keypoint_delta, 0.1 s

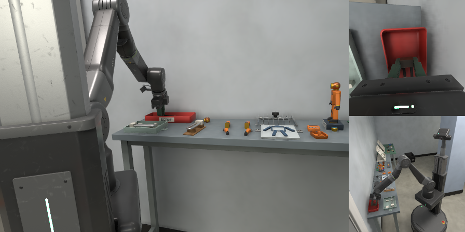R -83 235 1199, 1 93 37, 32 -35 88, 31. Base. Camera 1064, -1 20 98, 100 7 0

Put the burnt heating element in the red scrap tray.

R500500500496504490503496511 B500500500
